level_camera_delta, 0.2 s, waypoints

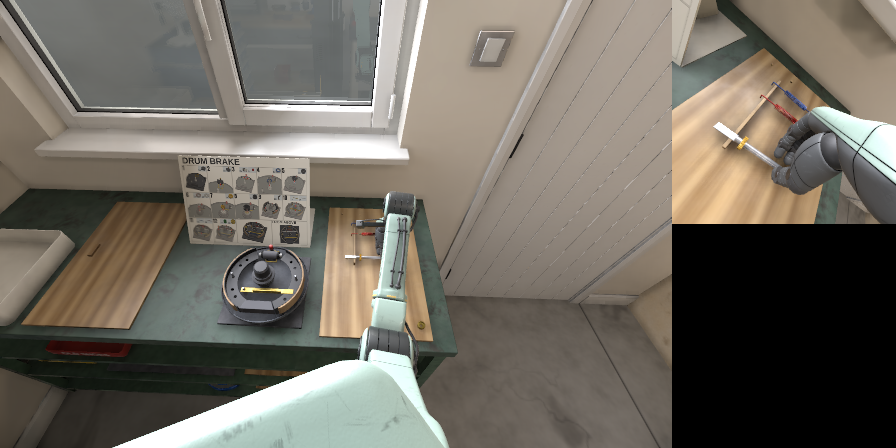R 153 759 557, 3 95 -31, 6 31 95, 14, tips 20 40 149, 31 73 150, 8 73 150, -13 48 80. Base. Head 70 48. Camera 804, 0 74 67, 100 0 0

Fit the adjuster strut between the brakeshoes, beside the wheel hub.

R500509497500500500499t500501500i500499500r500500500 B500500500
